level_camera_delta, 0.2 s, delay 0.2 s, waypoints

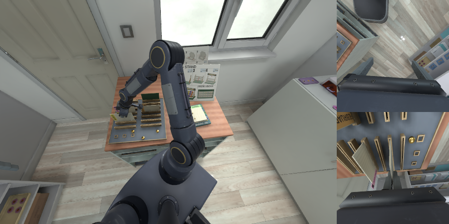R -305 635 401, -43 90 -3, 8 0 -100, 3. L -606 455 17, 0 100 0, -69 0 -72, 110. Base. Head -46 56. Camera 756, 0 83 56, 100 0 0

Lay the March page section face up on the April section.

R570480510482516513497 L500500500500500500500 B501500500 E500500
